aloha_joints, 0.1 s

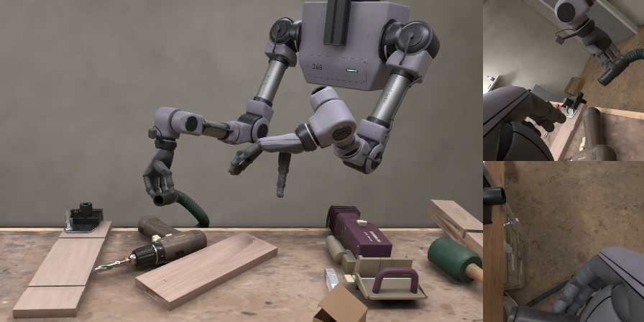R joints 21 1 85 4 -92 84, 565 -247 50, 13 64 -76, 23 -76 -60, 29, tips 2 20 123, 22 60 124, 5 68 126, -13 73 122, -34 76 109. L joints 19 -9 110 35 -90 -64, 559 96 186, 39 -16 -91, -28 92 -28, 96, tips 15 12 123, 26 -105 124, 5 -106 125, -16 -106 122, -40 -102 103. Torso joints 590. Base. Camera 1301 675 511, -73 -62 -28, -66 75 6
[0.336, -0.150, 1.916, 0.604, -1.575, -1.111, 1.00, 0.015, 0.012, 0.123, 0.026, -0.105, 0.124, 0.005, -0.106, 0.125, -0.016, -0.106, 0.122, -0.040, -0.102, 0.103, 0.373, 0.019, 1.477, 0.072, -1.607, 1.472, 0.30, 0.002, 0.020, 0.123, 0.022, 0.060, 0.124, 0.005, 0.068, 0.126, -0.013, 0.073, 0.122, -0.034, 0.076, 0.109, 0.590, 0.000, 0.000, 0.000]

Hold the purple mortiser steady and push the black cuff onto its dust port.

[0.335, -0.152, 1.917, 0.601, -1.576, -1.112, 1.00, 0.015, 0.012, 0.123, 0.026, -0.105, 0.124, 0.005, -0.106, 0.125, -0.016, -0.106, 0.122, -0.040, -0.102, 0.103, 0.374, 0.027, 1.479, 0.097, -1.614, 1.477, 0.15, 0.024, 0.083, 0.087, 0.019, 0.033, 0.109, 0.005, 0.048, 0.117, -0.012, 0.063, 0.120, -0.034, 0.072, 0.109, 0.590, -0.046, 0.004, 0.111]
